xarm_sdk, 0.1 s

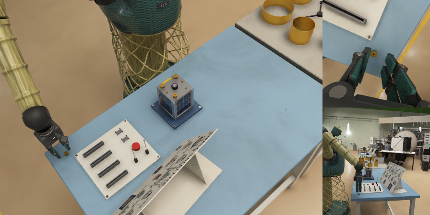R 577 -695 943, -1 0 -100, 30 -95 -1, 34. Base. Camera 1339 -561 2056, -53 22 -82, 49 87 -8
arm.set_servo_cartesian([577.2, -695.4, 943.1, -179.6, 0.5, 17.4])
arm.set_gripper_position(258)
base.move(0.0, 0.0, 0.0)

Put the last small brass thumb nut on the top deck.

arm.set_servo_cartesian([576.7, -686.7, 930.1, -179.7, 0.5, 17.4])
